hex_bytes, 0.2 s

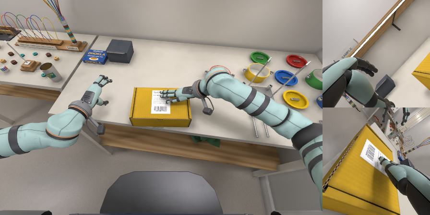R 81 494 330, 1 99 10, -93 -3 37, 26, tips 46 87 62, 23 121 80, 3 131 84. L -201 412 327, 16 74 65, -18 67 -72, 69, tips 12 2 104, 17 -80 105, 4 -80 105. Base. Head 0 52. Camera 552, 0 85 53, 100 0 0

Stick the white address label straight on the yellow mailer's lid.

82C81B75F800800800BF68008008008008008008008008007F37FE80A800800800272800800800800800800800800800800800800800800
